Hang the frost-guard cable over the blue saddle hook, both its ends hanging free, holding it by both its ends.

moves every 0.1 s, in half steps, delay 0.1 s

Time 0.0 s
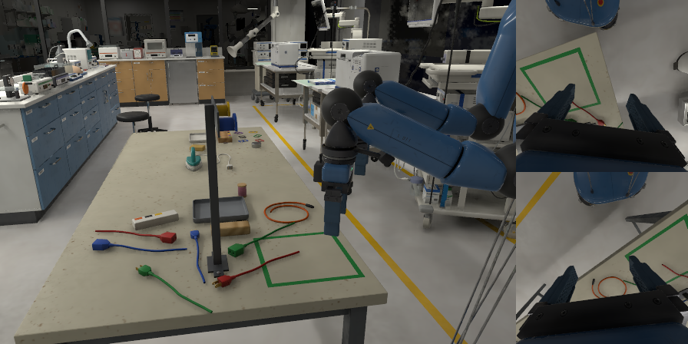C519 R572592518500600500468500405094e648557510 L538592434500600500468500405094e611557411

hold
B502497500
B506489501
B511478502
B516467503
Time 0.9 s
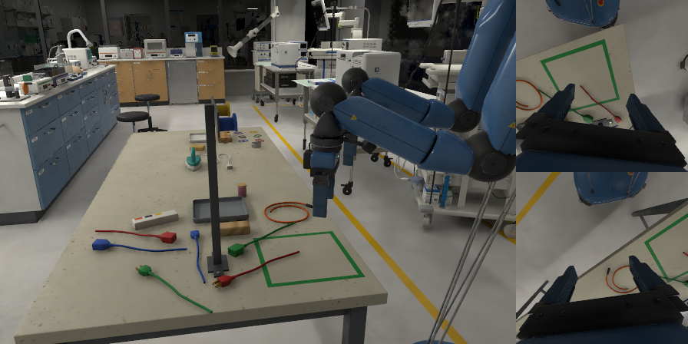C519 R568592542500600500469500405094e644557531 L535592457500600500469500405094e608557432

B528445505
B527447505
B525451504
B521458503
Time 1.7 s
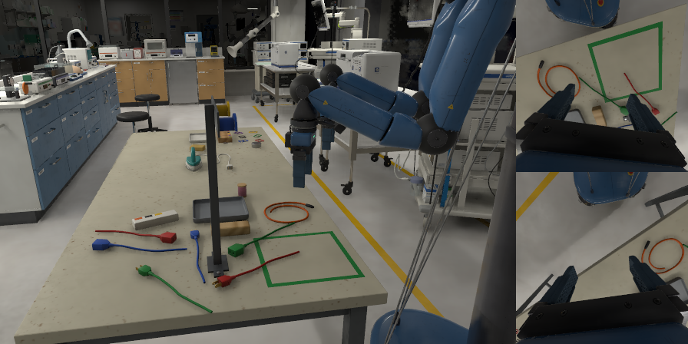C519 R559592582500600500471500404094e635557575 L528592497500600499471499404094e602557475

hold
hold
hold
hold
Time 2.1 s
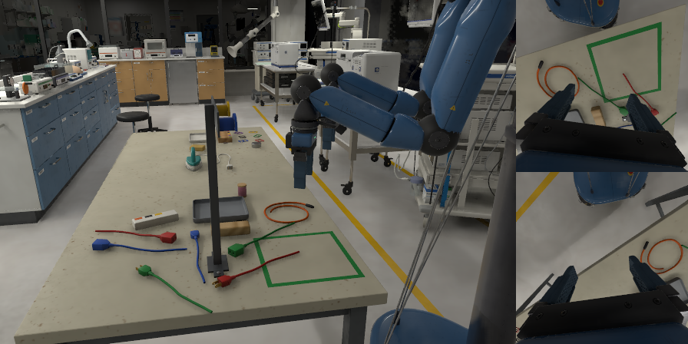C519 R559591580500600501471500404094e635557575 L529592495500600500471500404094e602557476

hold
hold
hold
hold
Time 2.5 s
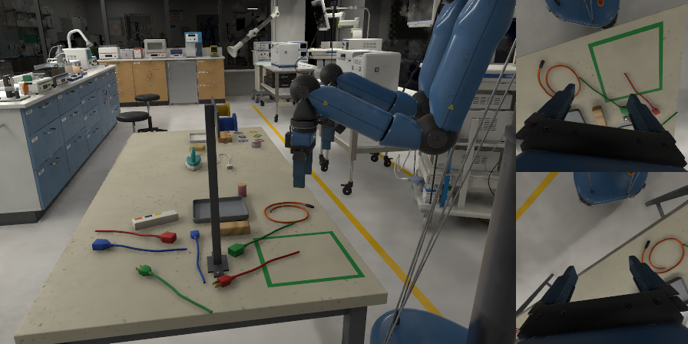C519 R559592582500600500471500404094e635557576 L528592496500600500471500404094e602557476

R492504483500504502490 L484504520502486498490
R483510469500510504473 L466510547503470494473
R474518456498514504500 L452518569505456491500
R467528447498518504460 L447526579505446489460
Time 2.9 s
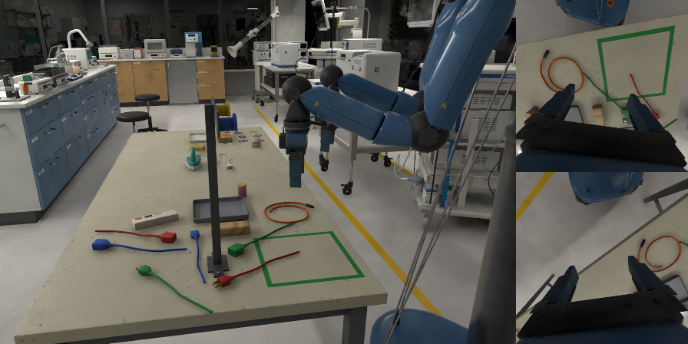C519 R557593576498600501466500406083e635557575 L524593503503600502487502401091e597555478

R464538439499520506472 L450534585507440489465
R466544435499520508464 L458542586507436489460
R465550433501522506500 L468552585505432491471
R464558435500524504490 L478560583503430494484
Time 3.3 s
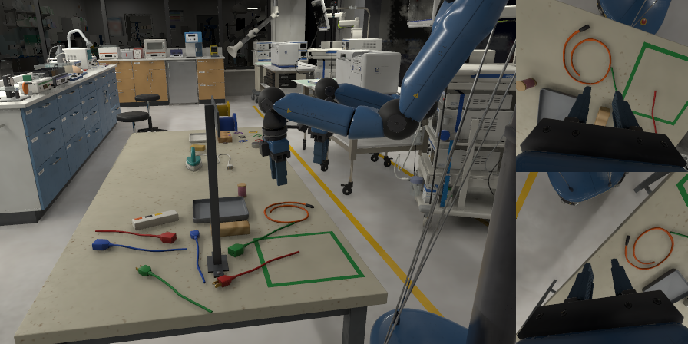C519 R549602563494600501452498412028e632556572 L513602522509599509533505406033e583550485

R464570441500524504500 L485568578503432494500
R467574447500522504500 L489574571501436494500
R474566456500518504500 L495566557502446496500
R481552468500512502500 L500552540502460498500
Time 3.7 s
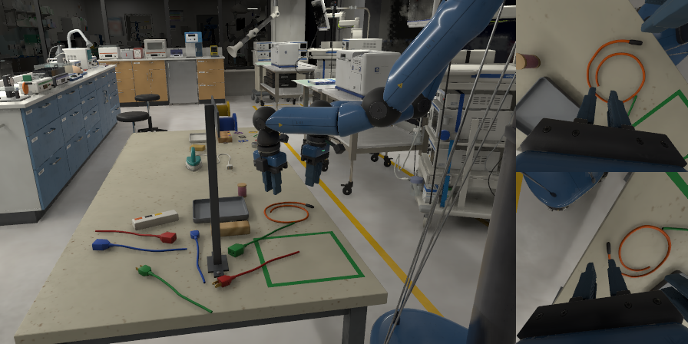C519 R541618550492600503438498422025e624554568 L510618538509599514574502433024e575543493

R490528483500506502500 L502528520502478500500
R497506494 L503508506
hold
L500498500500500500500
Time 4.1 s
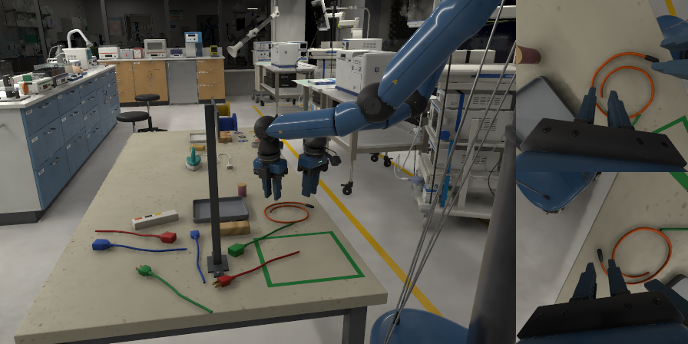C519 R539623547492600504435497424025e621553566 L510623542508598516583502445024e573541496

hold
hold
hold
hold
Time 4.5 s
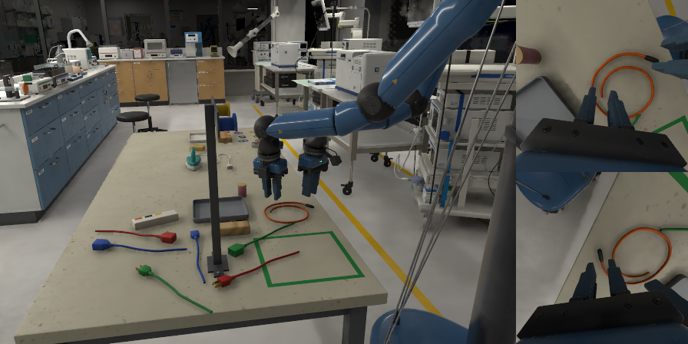C519 R539623547491600504435497424025e621553566 L510623542508598516583502445024e573541496

R502512502500502500500 L506512499
R502528504502502500500 L510526499500500502500
R502538504502502500500 L508538499
R500542502500504500500 L504542500
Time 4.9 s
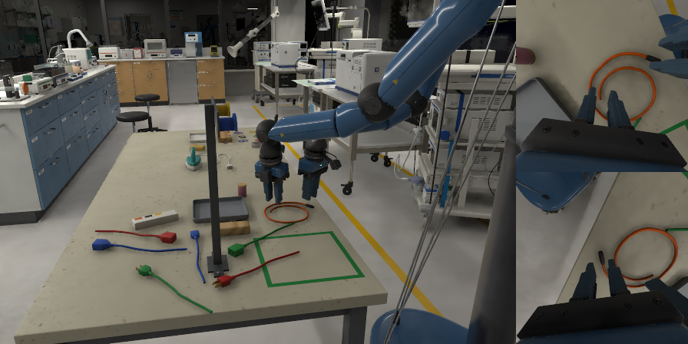C519 R540627548492600504434498425025e620553566 L512627542507598516583503445024e573541496

R500536502 L502536500
R500524502 L500524500
R500510500 L500510500
hold
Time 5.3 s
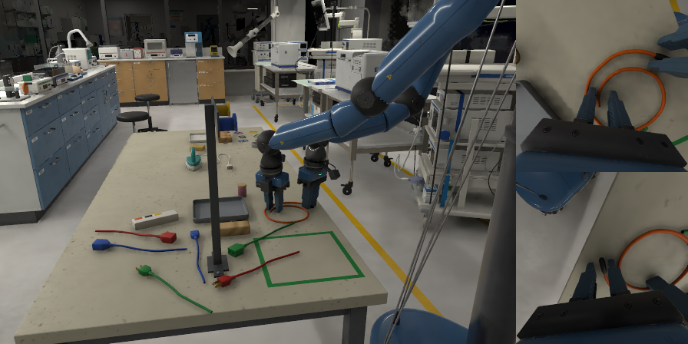C519 R540634548492600504433498426025e618552565 L512633542508598516583502445025e569538499

hold
R500502500500500500493 L500502500500500500493
hold
hold
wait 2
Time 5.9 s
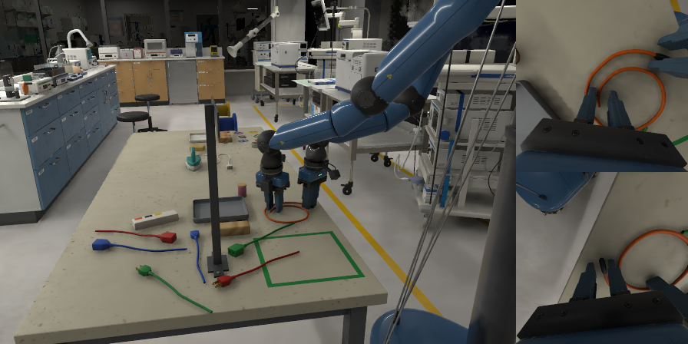C519 R540634548492600505433498426025e618552565 L512633542507598516583503445024e569538499

hold
hold
R500502500500500500482 L500502502500500502483
hold
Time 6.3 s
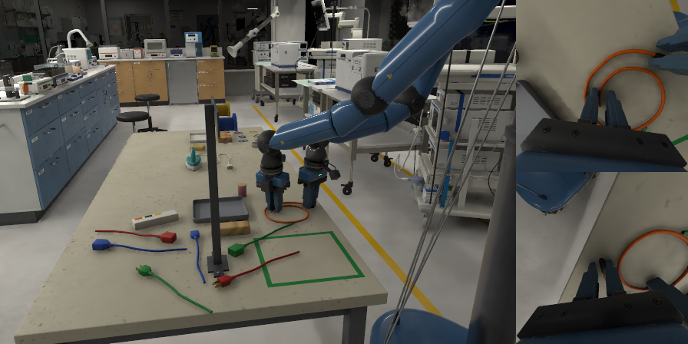C519 R540634548492600505433498426012e618552565 L512634541507599515583502445011e569538499

hold
L500502500
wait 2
R502478500506484503500 L492482501506496499500
R508452501513466507500 L484458500514494501500
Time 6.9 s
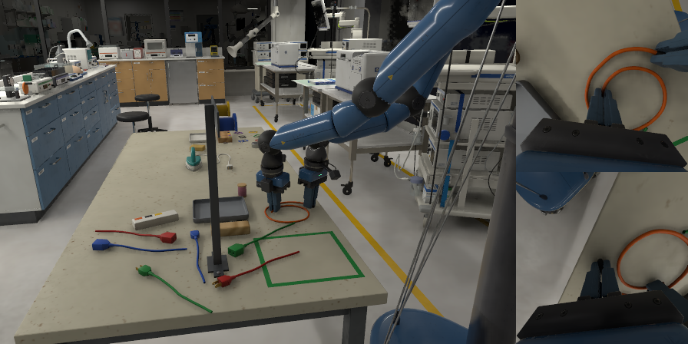C519 R540633548492600505434498425009e618552565 L512633542507598516583503445005e570538499

R514430501517452510500 L479438492520494500500
R518414502521442512500 L476424482524492502500
R520404502525434514500 L477416468524490504500
R520400502525434514500 L481416452524488504500
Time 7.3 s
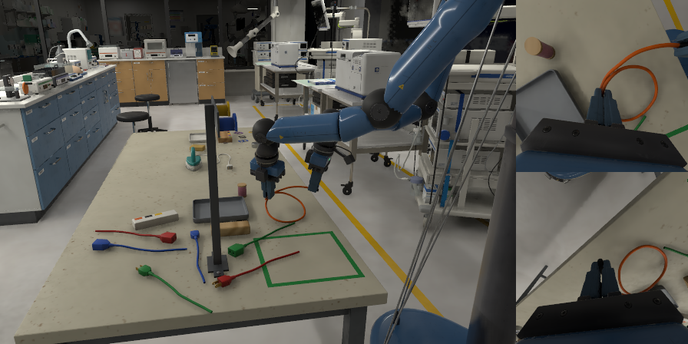C519 R543617548479597513468506405009e629556567 L506619539504595532586513451005e575544491

R520402502523442512500 L481424429523488506500
R518410502519452510500 L481432407517488508500
R518418502517462508500 L482440395513488509500
R516424500515468507500 L485444391509488507500
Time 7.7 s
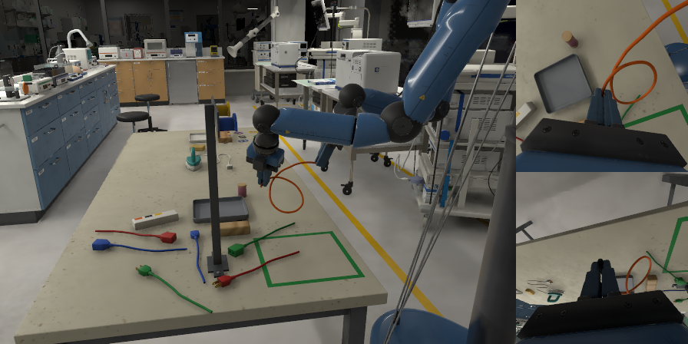C519 R547598549466592516504519402009e640558569 L503604525496590544589523461005e583550480

R512428501513472507500 L487448387507488507500
R510428501511476507500 L487448387507488509500
R504428502511476507500 L491448388505488510500
R498426500511476509500 L495446388505486510500
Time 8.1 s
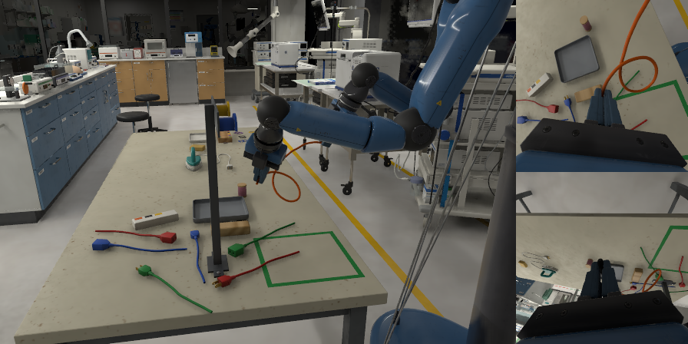C519 R550580549456588516526530408009e643558570 L500591498485585550590532472005e587552471

R488428497511476509500 L501446387505486510500
R479430494513476511500 L509448387503488510500
R473430491513478511500 L515450388503488510500
R469432487511478511500 L519450388505486510500
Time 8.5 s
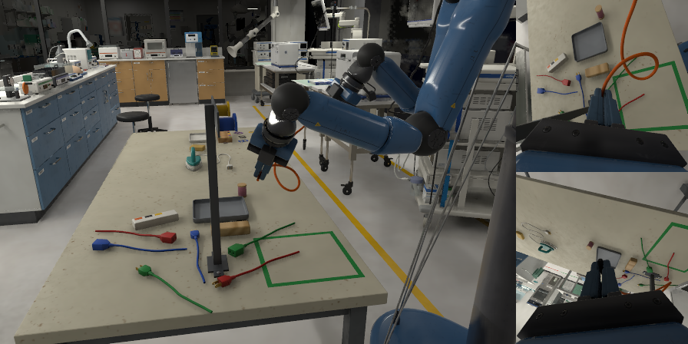C519 R547564548447583515540541418009e640558569 L501579473473582551590540483005e590553464

R462434486511476513500 L521452387503486510500
R460436484511476515500 L523452389503486510500
R460436482510476515500 L523452389503486510500
R460436480510476517500 L523452387501484510500
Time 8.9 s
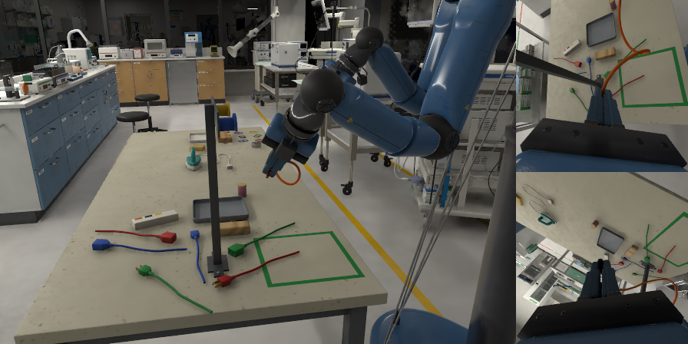C519 R539549544436576511549551430009e632556565 L506568448461577550588548494005e592553456

R459434476510476519500 L523450389501484512500
R463434469510474519500 L523448389501484514500
R464432457510474519500 L528446391501482512500
R463432447508476519500 L530444393501482512500
